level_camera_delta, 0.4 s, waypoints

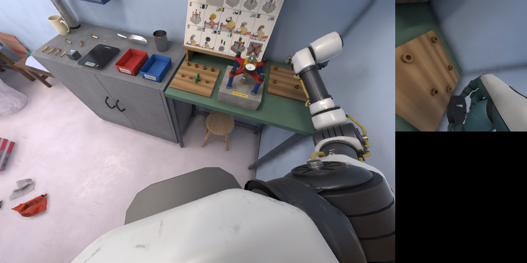R 535 446 528, 47 87 -15, 31 0 95, 31, tips 15 14 124, 15 78 125, 6 43 64, -10 41 57, -22 41 52. Base. Camera 1384, 1 89 47, 100 -2 0

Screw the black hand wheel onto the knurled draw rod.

R407434521500469500486t501522496i502480496m500500499r499500499l500501498 B501500500
